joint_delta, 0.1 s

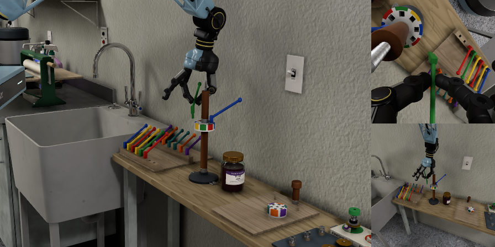R joints 11 51 43 89 -27 57 -128, 734 242 265, -14 12 -98, -95 25 16, 2, tips 0 -14 175, 30 96 176, 0 11 177, -30 105 172. Torso joints 604. Camera 579 -1424 612, 7 96 -25, 100 -7 1

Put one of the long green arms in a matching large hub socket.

R504525510440490546431498t500519491i500499500m500471484r500503499
